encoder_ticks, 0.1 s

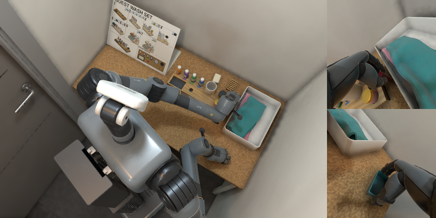R joints -7 34 -52 106 -20 -86 109, 379 -211 29, -1 0 -100, 63 -78 0, 76, tips 16 1 124, 28 93 125, 6 94 125, -16 88 121. L joints 47 -2 -69 44 6 -60 88, 624 -72 58, 0 0 -100, -97 -22 0, 12, tips 16 -32 123, 25 -60 125, 6 -60 125, -13 -54 121. Torso joints 815. Base. Camera -6 -244 1408, 24 27 -93, 76 -66 0
1973,2437,1455,3255,1817,1072,3291,76,16,1,124,28,93,125,6,94,125,-16,88,121,2583,2022,1258,2549,2121,1362,3053,12,16,-32,123,25,-60,125,6,-60,125,-13,-54,121,815,0,0,2048

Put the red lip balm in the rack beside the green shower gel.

1973,2437,1455,3256,1817,1072,3291,61,17,16,125,27,84,126,6,89,125,-17,88,121,2583,2022,1258,2549,2121,1362,3053,0,18,-41,120,24,-54,123,6,-56,123,-13,-54,121,815,0,0,2048
